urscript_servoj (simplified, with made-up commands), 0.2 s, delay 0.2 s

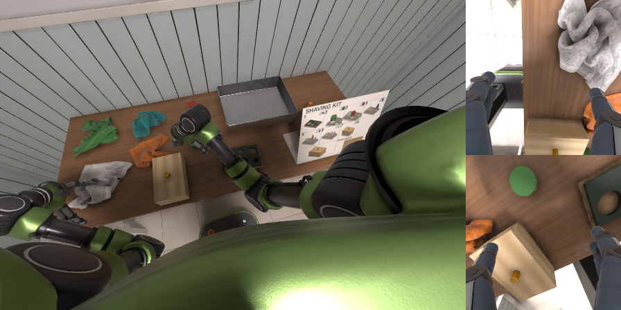R joints -30 13 113 19 -89 156, 472 55 157, 1 0 -100, -50 -87 0, 126, tips 0 -75 146, 12 74 147, -12 74 147. L joints 52 4 126 33 -103 139, 362 489 166, 0 0 -100, 100 -8 0, 126, tips 0 75 145, 12 -74 147, -12 -74 147. Torso joints 676. Base. Camera 80 -17 811, 41 -13 -90, -31 -95 0
right: servoj([-0.5308, 0.2207, 1.9658, 0.3257, -1.5572, 2.7242])
right: rq_move(0)
right: set_thumb([0.000, -0.075, 0.146])
right: set_index([0.012, 0.074, 0.147])
right: set_middle([-0.012, 0.074, 0.147])
left: servoj([0.8994, 0.0652, 2.2047, 0.5784, -1.7933, 2.4295])
left: rq_move(0)
left: set_thumb([0.000, 0.075, 0.145])
left: set_index([0.012, -0.074, 0.147])
left: set_middle([-0.012, -0.074, 0.147])
set_torso([0.676])
set_base([0.000, 0.000, 0.0000])

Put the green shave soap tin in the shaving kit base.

right: servoj([-0.5353, 0.2141, 1.9797, 0.3221, -1.5609, 2.7287])
left: servoj([0.9069, 0.0611, 2.2127, 0.5841, -1.7978, 2.4267])
set_base([0.080, 0.000, 0.0010])
